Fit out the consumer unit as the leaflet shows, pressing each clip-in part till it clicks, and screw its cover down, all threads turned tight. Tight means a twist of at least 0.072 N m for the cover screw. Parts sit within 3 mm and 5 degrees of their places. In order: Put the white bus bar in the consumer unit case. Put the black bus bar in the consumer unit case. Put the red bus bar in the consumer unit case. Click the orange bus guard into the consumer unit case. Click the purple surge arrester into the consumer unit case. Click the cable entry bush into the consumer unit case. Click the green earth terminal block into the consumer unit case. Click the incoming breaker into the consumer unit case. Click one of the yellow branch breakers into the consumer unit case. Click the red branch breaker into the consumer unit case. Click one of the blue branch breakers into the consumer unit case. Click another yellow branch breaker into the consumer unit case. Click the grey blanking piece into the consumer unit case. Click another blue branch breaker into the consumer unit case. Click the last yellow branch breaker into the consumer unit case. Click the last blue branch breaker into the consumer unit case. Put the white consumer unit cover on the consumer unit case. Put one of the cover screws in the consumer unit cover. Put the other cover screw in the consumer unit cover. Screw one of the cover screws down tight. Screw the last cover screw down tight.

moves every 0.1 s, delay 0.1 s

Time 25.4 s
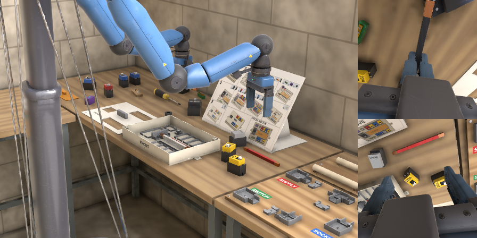C521 R569670718500600500544500410094e495634697 L502692865500600500433500426009e441632813

hold
hold
hold
hold
hold
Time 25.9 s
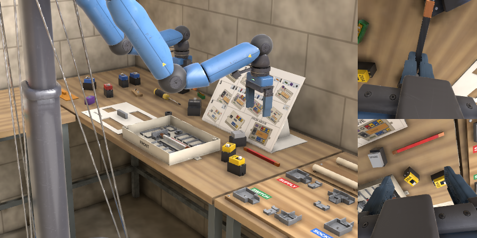C521 R569670717500600500544500410094e495634697 L502692864500600500433500426009e441632813

R499500501500501500460 L499500498
R499506501500508500460 L498500484500501500500
R500513502500516500460 L497500467
R499520505500525500500 L495502451500502500500
R499526507500532500460 L494503440500503500500
